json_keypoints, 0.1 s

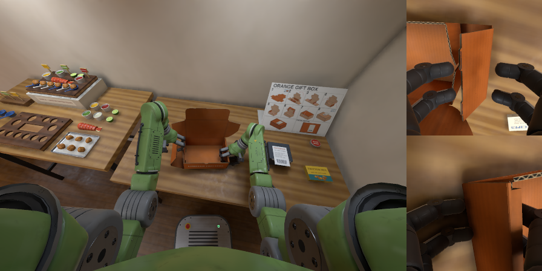R 436 -127 871, -20 48 -85, 9 88 47, 16, tips 19 -17 129, 18 15 129, -18 21 129, -18 -9 126. L 448 151 999, 0 -9 -100, -4 99 -9, 45, tips 19 31 131, 18 -31 130, -18 -30 131, -18 30 130. Base. Head 0 54. Camera 98 0 1599, 58 0 -81, 0 -100 0
{"right": {"points": [460.5, -184.9, 973.6, 434.7, -143.2, 862.6, 438.1, -111.3, 879.8], "thumb": [18.6, -17.1, 128.8], "index": [18.4, 15.3, 129.3], "middle": [-18.4, 20.9, 129.1], "ring": [-18.4, -9.1, 125.6]}, "left": {"points": [448.8, 162.8, 1118.4, 447.0, 183.8, 995.8, 449.4, 119.1, 1001.9], "thumb": [18.9, 30.5, 130.8], "index": [18.4, -30.5, 130.5], "middle": [-18.4, -30.3, 131.0], "ring": [-18.4, 30.2, 130.1]}, "base": [0.0, 0.0, 0.000], "head": [-0.001, 0.950]}

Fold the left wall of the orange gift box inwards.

{"right": {"points": [461.4, -182.5, 954.2, 430.4, -138.0, 845.7, 434.1, -107.7, 862.8], "thumb": [18.6, -16.9, 128.7], "index": [18.4, 14.0, 129.1], "middle": [-18.4, 16.4, 128.5], "ring": [-18.4, -12.5, 128.7]}, "left": {"points": [448.3, 217.2, 1113.0, 444.0, 236.3, 990.2, 446.5, 171.3, 997.4], "thumb": [18.9, 31.2, 130.1], "index": [18.4, -29.9, 130.4], "middle": [-18.4, -30.5, 131.1], "ring": [-18.4, 30.3, 130.0]}}
